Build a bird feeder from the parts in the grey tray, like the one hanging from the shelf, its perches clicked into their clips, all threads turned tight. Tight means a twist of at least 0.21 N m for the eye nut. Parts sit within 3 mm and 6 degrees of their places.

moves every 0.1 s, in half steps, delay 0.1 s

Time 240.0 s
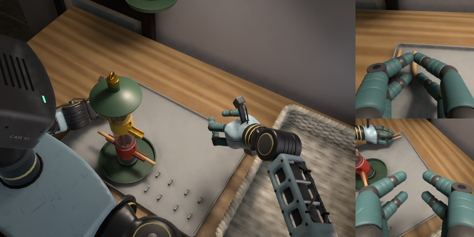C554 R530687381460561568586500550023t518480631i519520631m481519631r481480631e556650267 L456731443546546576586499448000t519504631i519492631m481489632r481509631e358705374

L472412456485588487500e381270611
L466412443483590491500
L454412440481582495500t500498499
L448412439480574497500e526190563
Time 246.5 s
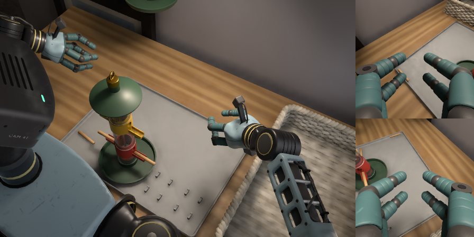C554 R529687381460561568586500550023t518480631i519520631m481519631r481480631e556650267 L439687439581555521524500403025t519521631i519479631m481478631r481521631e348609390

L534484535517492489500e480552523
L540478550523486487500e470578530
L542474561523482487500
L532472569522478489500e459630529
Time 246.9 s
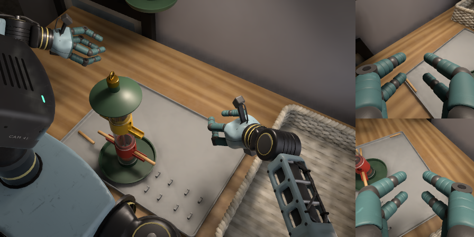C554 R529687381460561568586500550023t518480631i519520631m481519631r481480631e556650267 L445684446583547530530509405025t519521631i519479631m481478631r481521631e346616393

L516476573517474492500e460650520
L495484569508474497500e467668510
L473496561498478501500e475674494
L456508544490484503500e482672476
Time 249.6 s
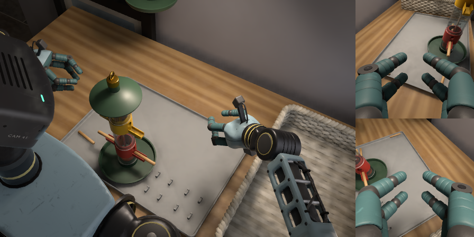C554 R529687381460561568586500550023t518480631i519520631m481519631r481480631e556650267 L426703427586545477474501403023t519520631i519481631m481481631r481520631e341689374

L492584410498550501500
L501574432500542503500
L508560454500532503500
L506536475
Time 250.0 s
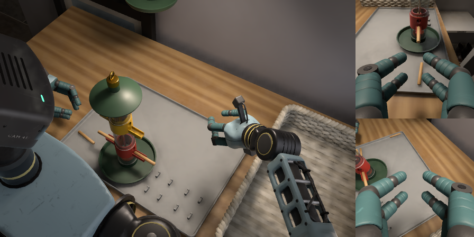C554 R529687381460561568586500550023t518480631i519520631m481519631r481480631e556650267 L424717411576545453447500415023t519520631i519480631m481481631r481520631e342691373

L503518488
hold
hold
hold
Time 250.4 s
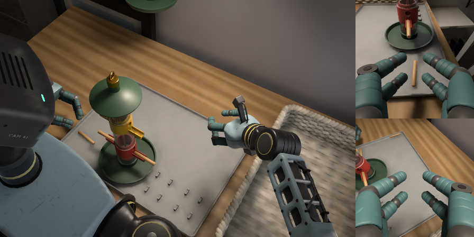C554 R529687381460561568586500550023t518480631i519520631m481519631r481480631e556650267 L425722408572545447440500420023t519520631i519480631m481481631r481520631e343692374

L500498500
L508514494502504499500
L523542485502508499500
L530562480500510500500
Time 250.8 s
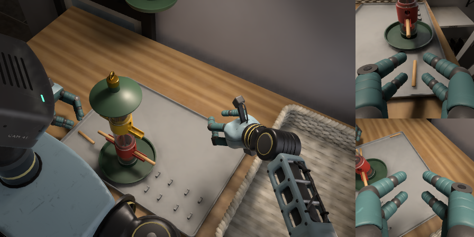C554 R529687381460561568586500550023t518480631i519520631m481519631r481480631e556650267 L426723408571545446439500421023t519520631i519480631m481481631r481520631e343692374

L527566482
L518550487500504500500
L507528492
L502510496
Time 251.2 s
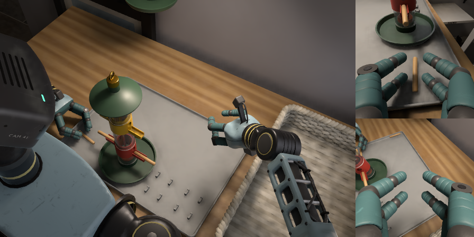C554 R529687381460561568586500550023t518480631i519520631m481519631r481480631e556650267 L430733405569545443436500423023t519520631i519480631m481481631r481520631e348696375

hold
hold
hold
hold
L499500498
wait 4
Lt500495500i500505500m500505500r500496500
hold
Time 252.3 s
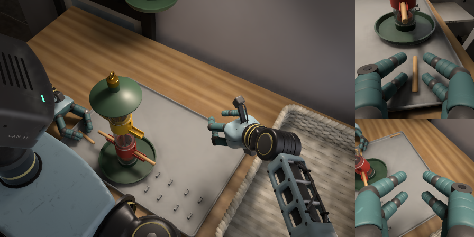C554 R529687381460561568586500550023t518480631i519520631m481519631r481480631e556650267 L430734405569545443436500423023t519520631i519481631m481481631r481520631e348697375

Lt500494500i500505500m500505500r500495500
Lt500494500i500505500m500505500r500495500
Lt500494500i500505500m500505500r500494500
Lt500494500i500505500m500505500
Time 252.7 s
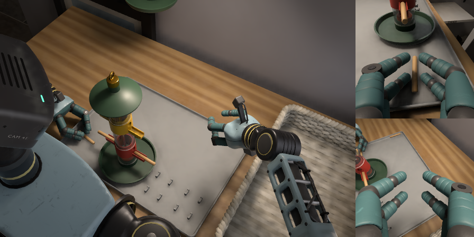C554 R529687381460561568586500550023t518480631i519520631m481519631r481480631e556650267 L430734405569545443436500423009t519512631i519487631m481486631r481517632e348697375

L500502500t500494500i500505500m500505500r500493499
Lt500495500i500505500m500505500r500493499
L500500500i500505500m500505500r500492499
Li500505500m500505500
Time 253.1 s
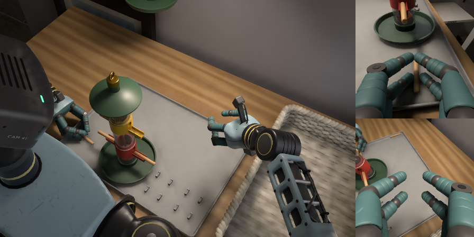C554 R529687381460561568586500550023t518480631i519520631m481519631r481480631e556650267 L430734405569545443436500423000t519506632i519492631m481492631r481516632e348697375

Lt500498499i500503499m500502499r500495498
L500502500t500495498i500506497m500505497r500492496
Lm500505497
Lr500492497
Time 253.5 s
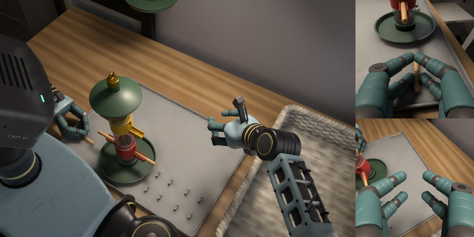C554 R529687381460561568586500550023t518480631i519520631m481519631r481480631e556650267 L430734405569545443436500423000t519505632i519493632m481493631r481515632e348697375

L500502500
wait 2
L500466500498498504500
L501428502494496505500t500497498i500505497
L505384504487494510500
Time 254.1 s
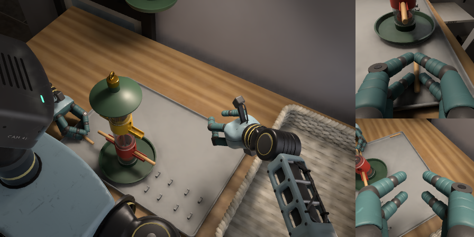C554 R529687381460561568586500550023t518480631i519520631m481519631r481480631e556650267 L430733405569545443436499423000t519505631i519493631m481493631r481514632e348696376

L508360507480494513500
L517346509475496517500
L524344512473498518500i500504498
L533354507470498520500
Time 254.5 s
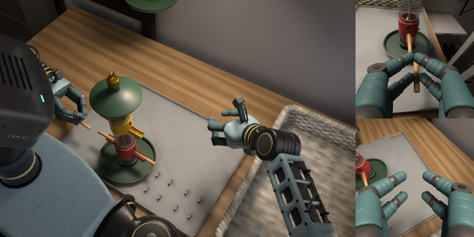C554 R529687381460561568586500550023t518480631i519520631m481519631r481480631e556650267 L432712406567545441439487422000t519505631i519492631m481493631r481514632e345691381

L537368502469496521500t500498499
L535398493470494520500
L529428488475492517500
L517460489482494509500
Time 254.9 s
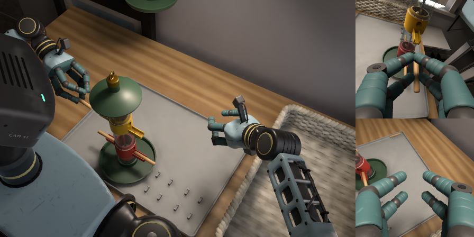C554 R529687381460561568586500550023t518480631i519520631m481519631r481480631e556650267 L438689407562543435444466424000t519505631i519492631m481493631r481514632e349685393

L508482494491496504500
hold
L499498498
hold
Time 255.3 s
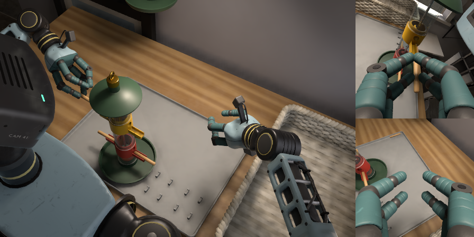C554 R529687381460561568586500550023t518480631i519520631m481519631r481480631e556650267 L440684406562541433448458426000t519505631i519492631m481493631r481514632e350684395

hold
L527502477
L554506459499498498500i500504498
L567512449
L559518455t500498499
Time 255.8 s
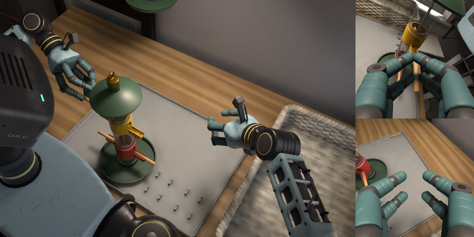C554 R529687381460562568586500550023t518480631i519520631m481519631r481480631e556650267 L444684403562540433448458426000t519505631i519492631m481493631r481514632e352685395

L539518468
L521514481
L508512491
L502508496
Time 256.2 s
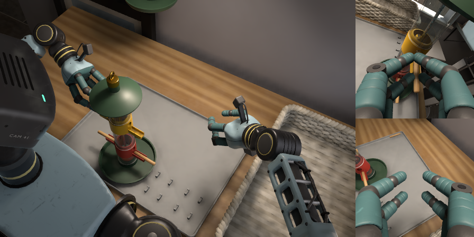C554 R529687381460561568586500550023t518480631i519520631m481519631r481480631e556650267 L452687397563540433448458426000t519505631i519492630m481493631r481514632e355688396

L500506497i500503499
hold
hold
hold
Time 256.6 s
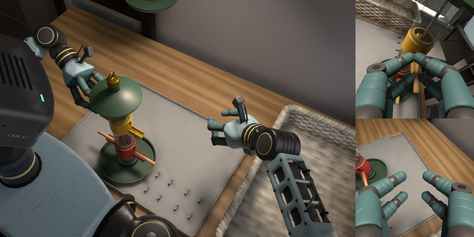C554 R529687381460561568586500550023t518480631i519520631m481519631r481480631e556650267 L452689397563540433448458426000t519505631i519492631m481493631r481514632e355689395

Lt500500499i500502499m500503499r500494498
Lt500508500i500495500m500496500r500499499
Lt500515500i500487500m500489500r500505499
Lt500516500i500485500m500487500r500507499
Lt500511500i500489500m500489500r500507499
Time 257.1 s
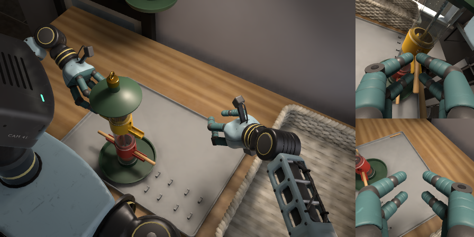C554 R529687381460561568586500550023t518480631i519520631m481519631r481480631e556650267 L453689397563540433448458426008t519512631i519488631m481490631r481515631e355689395

Lt500504500r500504500
Li500499500
Lm500499500
hold
hold
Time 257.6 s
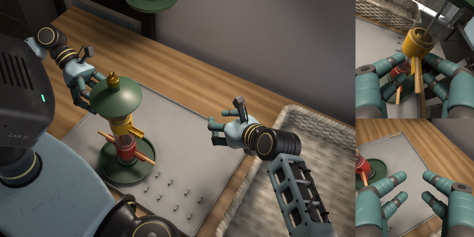C554 R529687381460561568586500550023t518480631i519520631m481519631r481480631e556650267 L453689397563540433448458426028t519522631i519478631m481479631r481521631e355689395

L509492498499498498500t500499500i500501500
L520488497496496495500
L530492497496494491500
L534502499496494491500
L526510498495494494500
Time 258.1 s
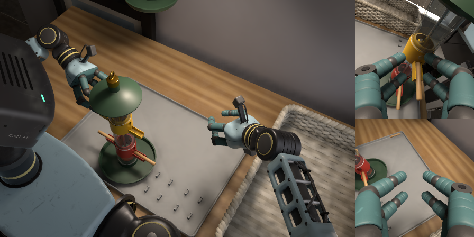C554 R529687381460561568586500550023t518480631i519520631m481519631r481480631e556650267 L456687397565537434449458425026t519521631i519479631m481479631r481521631e357690396

L514512499
L504514499
L500514500
Lr500498500
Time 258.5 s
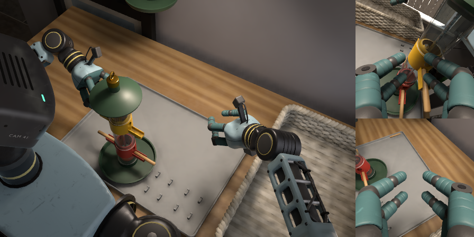C554 R529687381460561568586500550023t518480631i519520631m481519631r481480631e556650267 L459689397568534435449457425026t519521631i519479631m481479631r481523631e359692395

hold
Lr500495500
Lr500494500
Lr500493500
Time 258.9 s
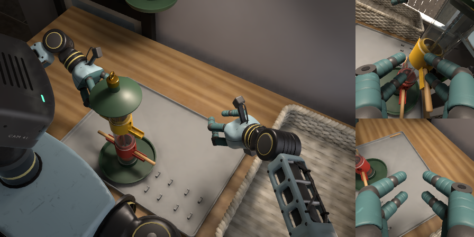C554 R529687381460561568586500550023t518480631i519520631m481519631r481480631e556650267 L459689398568534435450457425026t519521631i519479631m481479631r481525631e360692395

R499498498
L498498497r500492499
L495482496r500491499
L477468510506504501500
L450460530510512503500r500493499
L426472551519528508500r500501500
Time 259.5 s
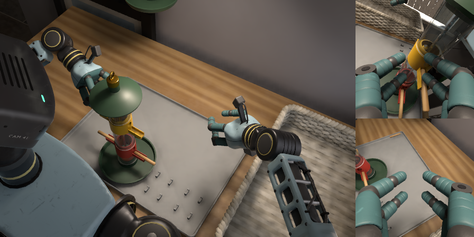C554 R529687381460561568586500550023t518480631i519520631m481519631r481480631e556650267 L458687398567535435449457425026t519521631i519479631m481479631r481518631e359691396

L413496564531544514500r500504500
L417522566543558523500e530444563
L426546559553566527500e528430564
L437566543562570528500e521422557
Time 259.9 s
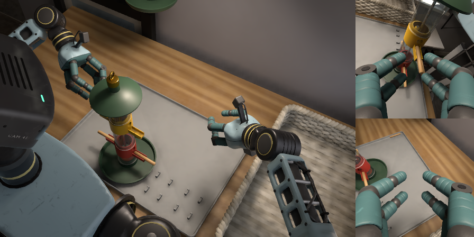C554 R529687381460561568586500550023t518480631i519520631m481519631r481480631e556650267 L445686407550549429437464431026t519521631i519479631m481479631r481520631e360684403

L448576524568574526500e511424544
L460582510570578522500e512432536
L471582502572580518500e515442529
L487582512570582510500e521466521
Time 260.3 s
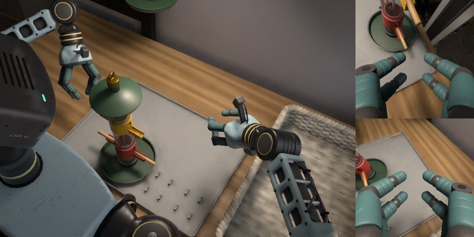C554 R529687381460561568586500550023t518480631i519520631m481519631r481480631e556650267 L435699413510580440416475452026t519521631i519479631m481479631r481521631e363671411

L501578532564584502500
L520572560552580493500
L535562586539574488500
L548554609526566485500
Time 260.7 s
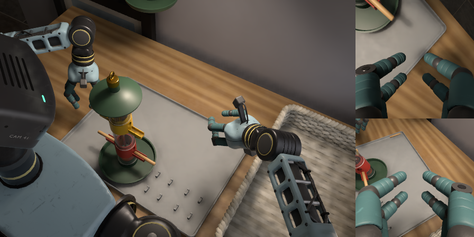C554 R529687381460561568586500550023t518480631i519520631m481519631r481480631e556650267 L434713419487596476402484491026t519521631i519479631m481479631r481521631e367668414

L553546623518560484500
L554540627512556483500
L552536624509556483500
L544532604509552483500
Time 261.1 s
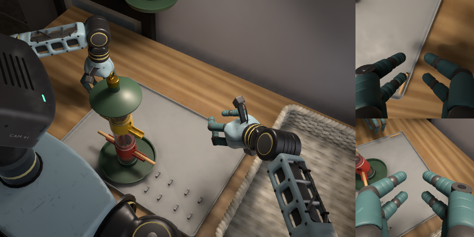C554 R529687381460562568586500550023t518480631i519520631m481519631r481480631e556650267 L443722439489599492404492527026t519521631i519479631m481479631r481521631e377670417

L533528576511544482500
L520520545511530484500
L509512521506516488500
hold
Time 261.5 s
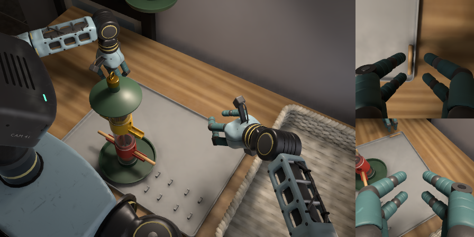C554 R530687381460561568586500550023t518480631i519520631m481519631r481480631e556650266 L450727455497600499415498552026t519521631i519479631m481479631r481521631e384671418

hold
hold
L502524499500502500500i500499500
L504546499t500497500i500505499m500505499r500495499
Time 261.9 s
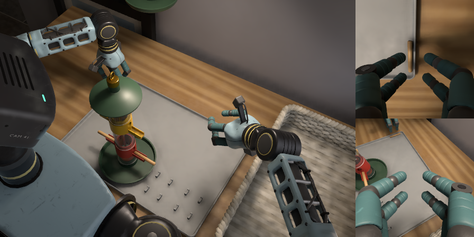C554 R529687381460561568586500550023t518480631i519520631m481519631r481480631e556650266 L450728456500600500416500554026t519521631i519479631m481479631r481521631e383671418

L506554501t500498500i500502500m500502500r500498500
L503546500t500498500i500504499m500505499r500496499
L500528500t500501500i500499500m500499500r500501500
Lt500498499i500504499m500504499r500496499
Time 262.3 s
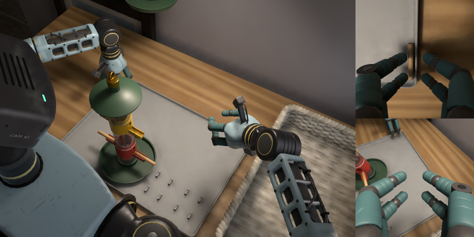C554 R529687381460561568586500550023t518480631i519520631m481519631r481480631e556650266 L451736456500600500417500555021t519519631i519481630m481482631r481518630e385674417

Lt500500501i500499501m500499501r500501501
Lt500500501m500499501
hold
hold
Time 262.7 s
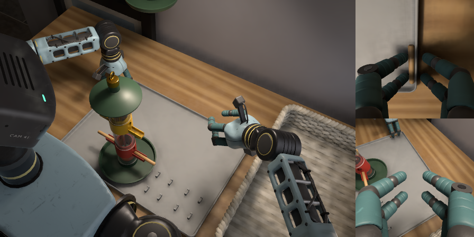C554 R529687381460561568586500550023t518480631i519520631m481519631r481480631e556650266 L451737456500600500417500555021t519519631i519481631m481482631r481518631e386674417

Lt500494500i500504500m500505500r500495500
hold
Lt500494500i500505500m500505500r500495500
Lt500494500i500504500m500501500r500495500
Lt500494500i500499500r500495500
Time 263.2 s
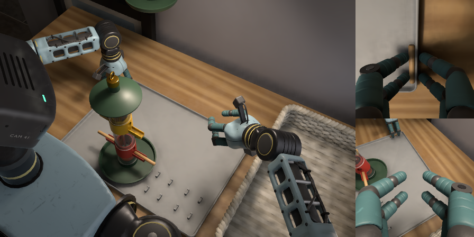C554 R530687381460561568586500550023t518480631i519520631m481519631r481480631e556650266 L451737456500600500417500555013t519513631i519484631m481485631r481514631e386674417

Lt500499500i500499500r500495500
Lt500497499i500504499m500505499r500497499
Lt500495497i500511496m500511496r500494497
Lt500492496i500515494m500515494r500490495
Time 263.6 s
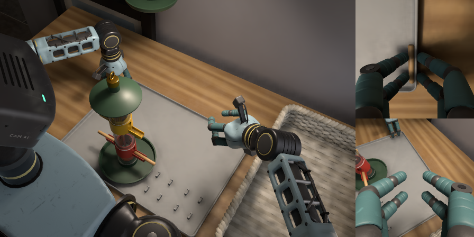C554 R529687381460561568586500550023t518480631i519520631m481519631r481480631e556650267 L451737456500600500417500555011t519511632i519484631m481484632r481511632e385674417

Li500514495
Li500512496m500512495
hold
hold
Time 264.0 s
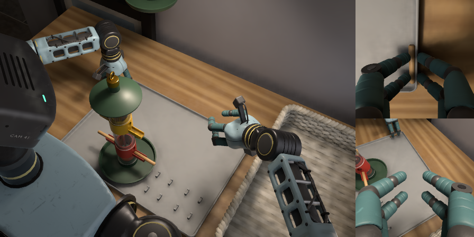C554 R529687381460561568586500550023t518480631i519520631m481519631r481480631e556650267 L451737456500600500417500555008t519510631i519486631m481486631r481511631e385674417

hold
L502502493500472500500e504496502
L510502487500444500500
L515502481500420500500
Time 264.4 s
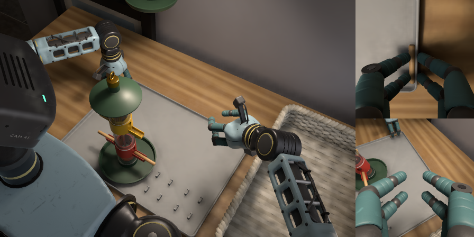C554 R529687381460561568586500550023t518480631i519520631m481519631r481480631e556650266 L451737456500600500415500552008t519511631i519487631m481486631r481510631e386674417

L522502476500410500500i500505498m500512496r500492496
L524504472500404500500t501486495i500499500r500494497
L527506469499400498500i500502499r500498499
L527508472499398498500r500502501
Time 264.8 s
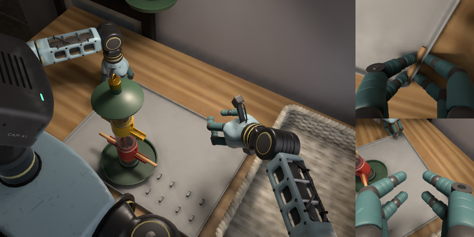C554 R529687381460562568586500551023t518480631i519520631m481519631r481480631e556650267 L453737454500600501400500507012t515522634i519495628m481481632r481506629e387675416

L527512472497398500500m500519494r500496498
L522514473496404501500
L522514476496412501500m500523494
L515516483496434501500
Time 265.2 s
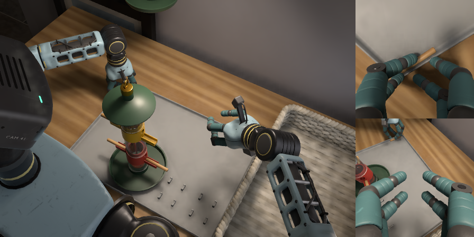C554 R529687381460561568586500550023t518480631i519520631m481519631r481480631e556650267 L457736450501600502410502457019t510531635i519496627m481474632r481503628e388677415

L512514489494452502500
hold
L508516491
hold
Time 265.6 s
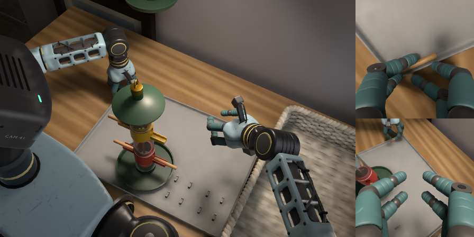C554 R529687381460562568586500550023t518480631i519520631m481519631r481480631e556650267 L458736449500600502417502444021t503534634i519497627m481472633r481501626e389678415

hold
L505510494496482501500t515495496i500477503m500503497r500525504
L500504497496498501500t515496496
L499500498496512501500i500479503m500501498r500523503
L498496497496520501500t511474498i500510499m500521498r500488499e498490504
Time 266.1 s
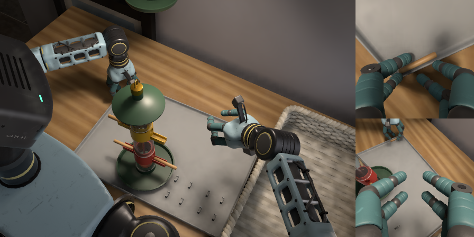C554 R529687381460562568586500550023t518480631i519520631m481519631r481480631e556650267 L458736450500600502414501448037t508536632i519483630m481472631r481516630e389678415

L498496497497526500500t507470498i500514499m500519499r500484498
L499496496497530500500t504473498i500513499m500518499r500485499
L502496496499534498500t503478497i500504500m500516498r500496500
L503494498500538500500i500500501m500513498
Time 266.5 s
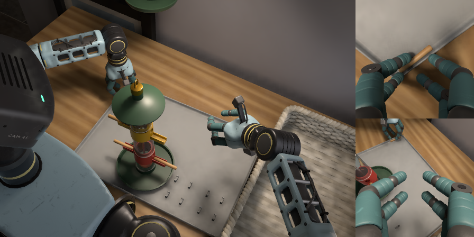C554 R529687381460561568586500550023t518480631i519520631m481519631r481480631e556650266 L457735450500600501406500466019t516524633i519489629m481476633r481509629e388676416

L503482498500540500500i500498501m500510498r500502501
L503470498499542498500t501488497
L501456494499544498500
L498452494500542500500t501510500i500489501m500491500r500514501
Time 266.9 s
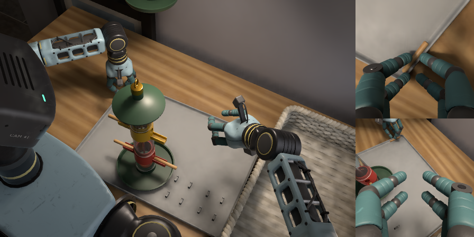C554 R529687381460562568586500550023t518480631i519520631m481519631r481480631e556650267 L457732450500600500400500490007t518512631i519488630m481486631r481509630e388675416

L496464495500530500500t500521501i500477501m500478500r500525501
L496482498500516500500t500526500m500478500r500524500
Li500483500m500483500r500517500
hold
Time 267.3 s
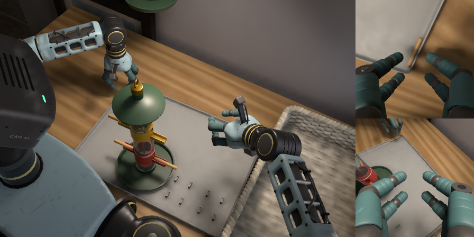C554 R529687381460561568586500550023t518480631i519520631m481519631r481480631e556650266 L457726449500600500400500510040t519528632i519472632m481471631r481528632e387672417

hold
L481500469500506500500t500491500i500510500m500510500r500490500
L464500437500514500500t500488500i500512500m500512500r500488500
L446502403500522500500t500488500i500512500m500512500r500488500
